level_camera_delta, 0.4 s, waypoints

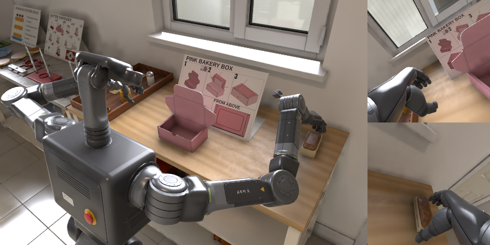R 432 733 883, 6 99 12, 92 -10 38, 90, tips 15 -6 125, 21 99 125, 4 99 125, -13 100 121, -28 99 105. L -259 674 1122, 30 94 16, -55 31 -78, 48, tips 14 -15 124, 21 -78 125, 4 -78 125, -12 -78 122, -27 -81 109. Base. Camera 826, -4 60 80, 100 6 0

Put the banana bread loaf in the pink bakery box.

R522496506512551504501t500500500i500501500r500500500l501500500 L500500500500500500500t500500500i500500500m500500500r500500500l500500500 B500500500
